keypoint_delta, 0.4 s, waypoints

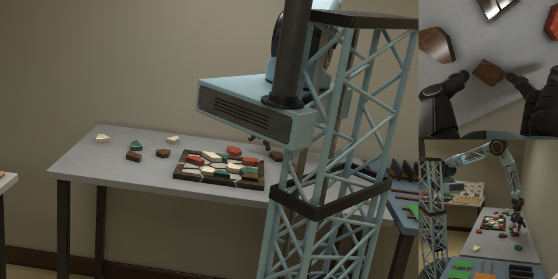R 352 639 1807, -2 100 3, -74 -4 67, 82, tips 0 -54 176, 30 125 157, 0 52 178, -30 124 158. Base. Camera 681, 3 33 94, 99 -11 0

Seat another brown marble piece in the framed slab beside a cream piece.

R500511499481499516518501482t500512500i500500500m500488500r500501499 B500500500
